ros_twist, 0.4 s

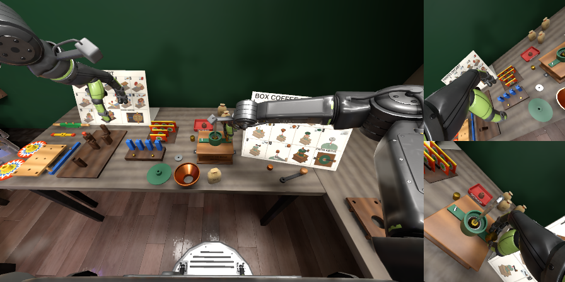R 550 -72 115, -1 -1 -100, 99 15 -1, 16, tips 15 32 124, 24 63 125, 6 63 125, -10 40 64, -21 39 57. L 458 288 323, 0 0 -100, -100 2 0, 75, tips 15 -2 125, 24 -92 125, 7 -92 126, -10 -40 66, -21 -39 60. Base. Head 0 47. Camera 103 1 559, 69 0 -73, 0 -100 0

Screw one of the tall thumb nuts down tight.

right_twist: {linear: {x: 0.002, y: 0.001, z: 0.001}, angular: {x: 0.01, y: -0.04, z: -2.10}}
right_gripper: {position: 0.001}
right_thumb: {thumb_x: 0.000, thumb_y: 0.004, thumb_z: -0.001}
right_index: {index_x: 0.000, index_y: -0.002, index_z: -0.001}
right_middle: {middle_x: 0.000, middle_y: 0.000, middle_z: 0.000}
right_ring: {ring_x: 0.000, ring_y: 0.000, ring_z: -0.010}
right_little: {little_x: -0.001, little_y: 0.000, little_z: -0.006}
left_twist: {linear: {x: 0.000, y: 0.001, z: -0.001}, angular: {x: 0.00, y: 0.00, z: 0.00}}
left_gripper: {position: 0.075}
left_thumb: {thumb_x: 0.000, thumb_y: 0.000, thumb_z: 0.000}
left_index: {index_x: 0.000, index_y: 0.000, index_z: 0.000}
left_middle: {middle_x: 0.000, middle_y: 0.000, middle_z: 0.000}
left_ring: {ring_x: 0.000, ring_y: 0.000, ring_z: 0.000}
left_little: {little_x: 0.000, little_y: 0.000, little_z: 0.000}
cmd_vel: {linear: {x: 0.000, y: 0.000}, angular: {z: 0.000}}
head: {pan: 0.00, tilt: 0.00}
